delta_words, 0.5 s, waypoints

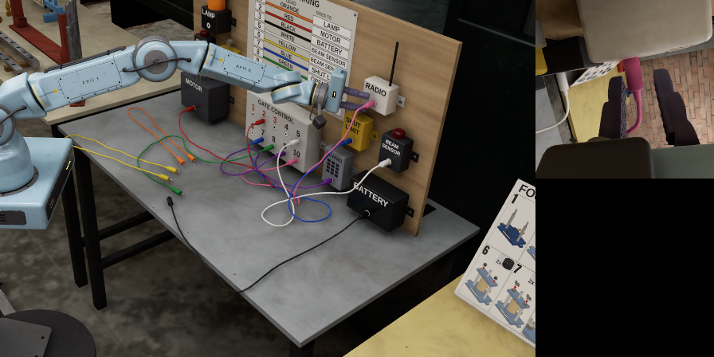R 266 681 1388, 96 8 -28, 6 -100 -7, 24. Base. Camera 1004, 3 55 84, 100 -5 0

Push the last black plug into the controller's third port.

R left 122 down 6 away 8 tipaway 15 cw 14 tipleft 14 B500500500
